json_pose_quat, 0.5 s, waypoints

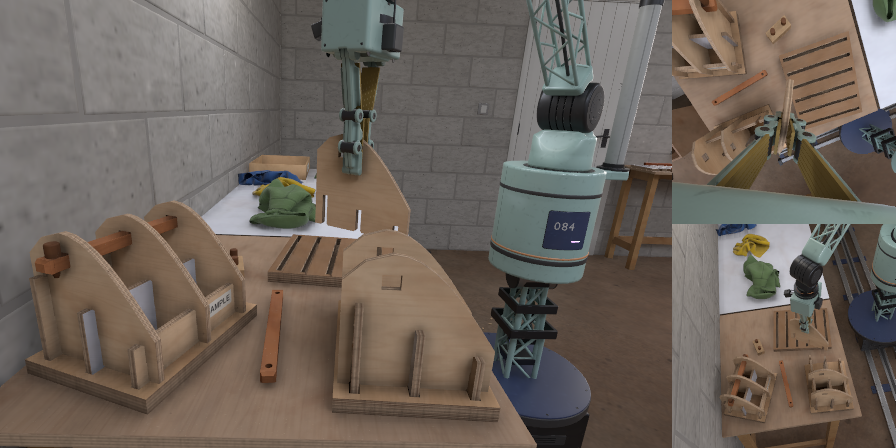R 564 -673 253, -1 -1 -100, -83 55 0, 8. Camera 1235 -729 338, -96 4 -28, 3 100 4
{"arm": {"position": [0.564, -0.673, 0.253], "rotation": [0.006, 0.473, -0.881, 0.001], "gripper": 0.008}}

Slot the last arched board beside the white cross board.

{"arm": {"position": [0.652, -0.616, 0.278], "rotation": [0.001, 0.681, -0.732, 0.000], "gripper": 0.000}}
